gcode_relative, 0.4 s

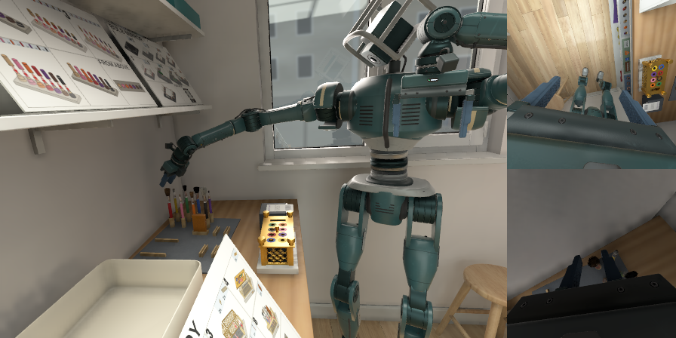R 401 -803 213, 9 -64 -76, -99 -13 0, 36. L 402 112 432, 0 0 -100, 0 -100 0, 110. Base. Camera 1093 108 517, -81 -54 -24, -54 84 -6

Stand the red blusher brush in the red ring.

T1 G91 G1 X0.5 Y0.3 Z-15.3
